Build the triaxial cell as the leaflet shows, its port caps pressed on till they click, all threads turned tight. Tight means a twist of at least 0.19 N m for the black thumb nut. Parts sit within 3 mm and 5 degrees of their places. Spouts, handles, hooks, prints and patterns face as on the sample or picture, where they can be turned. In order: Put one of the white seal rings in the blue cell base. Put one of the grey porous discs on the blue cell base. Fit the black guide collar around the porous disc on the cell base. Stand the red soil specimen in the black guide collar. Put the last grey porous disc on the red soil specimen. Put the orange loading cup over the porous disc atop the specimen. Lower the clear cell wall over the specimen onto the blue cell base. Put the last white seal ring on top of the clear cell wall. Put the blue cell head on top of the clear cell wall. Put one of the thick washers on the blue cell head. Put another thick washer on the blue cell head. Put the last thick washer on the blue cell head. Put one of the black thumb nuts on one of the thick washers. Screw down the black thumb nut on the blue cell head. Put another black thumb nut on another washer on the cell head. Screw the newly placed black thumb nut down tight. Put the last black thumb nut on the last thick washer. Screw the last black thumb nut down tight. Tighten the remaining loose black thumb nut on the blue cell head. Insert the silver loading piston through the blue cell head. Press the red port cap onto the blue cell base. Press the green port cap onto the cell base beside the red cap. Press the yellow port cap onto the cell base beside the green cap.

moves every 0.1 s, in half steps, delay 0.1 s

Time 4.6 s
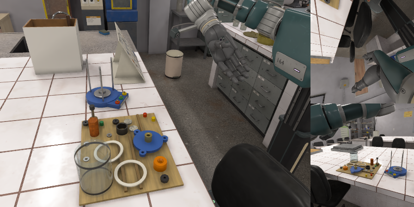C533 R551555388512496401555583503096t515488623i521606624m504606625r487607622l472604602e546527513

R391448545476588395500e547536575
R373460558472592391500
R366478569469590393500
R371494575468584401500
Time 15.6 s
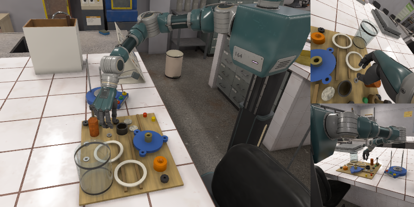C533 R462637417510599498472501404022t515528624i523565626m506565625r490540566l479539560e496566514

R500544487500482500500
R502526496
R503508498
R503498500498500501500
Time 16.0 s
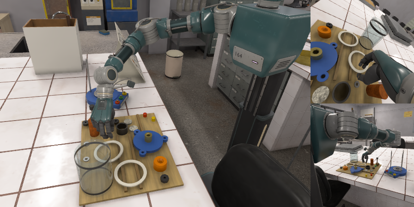C533 R462646414512599499487500401022t515528624i523565626m506565625r490540566l479539560e495571507

hold
hold
hold
R506512495500496500500
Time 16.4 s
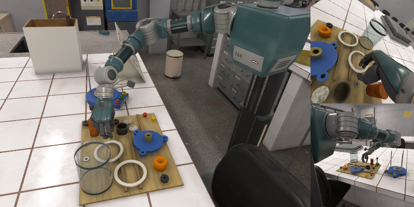C533 R462645414511599498487500401022t515528624i523565626m506565625r490540566l479539560e495572507

R510526490502492499500
R510532490502492499500
R505528494
R504526499500498500500
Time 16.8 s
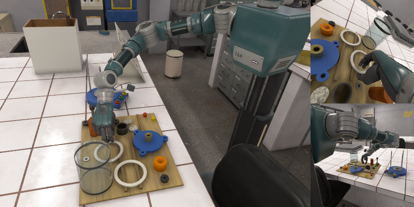C533 R463650413512599499491500400022t515528624i523565626m506565625r490540566l479539560e495575504

R504520499
R503512498
hold
hold
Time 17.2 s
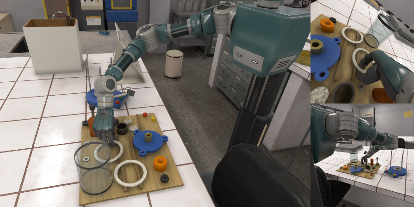C533 R463655413512599499492500400022t515528624i523565626m506565625r490540566l479539560e496578503

R503498500
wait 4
R503500500
hold
R504502499
hold
hold
R503500500m501501501
hold
Rt500505501i500495500m500496501
Rt500505500
Rt500505500i500494500m500495500
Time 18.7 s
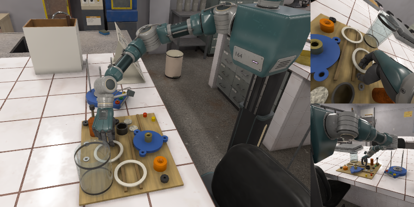C533 R463655412512599499492500400021t515529624i523564626m507564625r490540566l479539560e496578503

Rt500506500i500494500m500494500
Ri500494500m500495500
Rt500502500i500499500m500495500
Rt501504498i500497498m500499499
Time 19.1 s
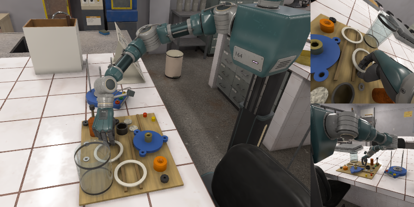C533 R463655412512599499492500400009t515534625i524558626m506558626r490540566l479539560e496578503

Rt501509497i499495498m500498498r500500498l500500498
Rt501513496i499493498m500496498r500500497l501500497
Rt501513496
Rm499495498r500500497l501501497
